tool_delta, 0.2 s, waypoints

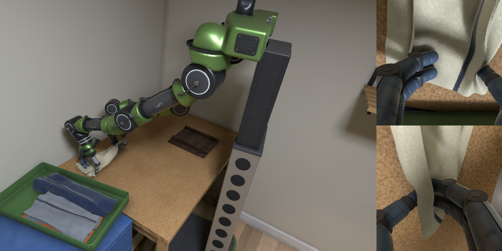R -298 882 1147, -24 97 11, -87 -26 41, 1, tips 0 -24 143, 12 -6 144, -12 -6 144. L -402 920 991, -6 100 3, 89 7 -45, 48, tips 0 56 144, 12 -10 147, -12 -9 146. Base. Camera 939, 7 52 85, 99 -13 0

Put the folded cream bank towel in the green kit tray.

R500500500500500500499t500516495i500489493m500489494 L500493504502500500485t500497501i500505500m500504500 B500500500
